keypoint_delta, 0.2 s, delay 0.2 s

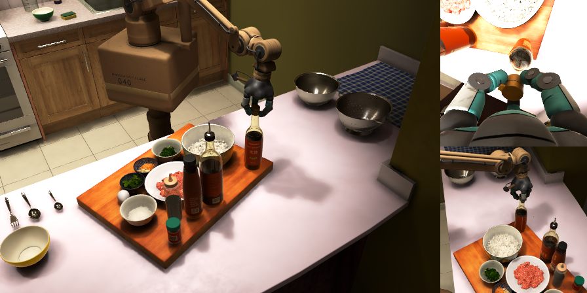R 108 779 1227, -16 98 -9, 86 18 47, 26, tips 0 -22 120, 19 11 119, -23 13 119. Camera 1081, -1 61 79, 100 2 0

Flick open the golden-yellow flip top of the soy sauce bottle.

R505500503502498501475496486t499508496i493499496m509491494
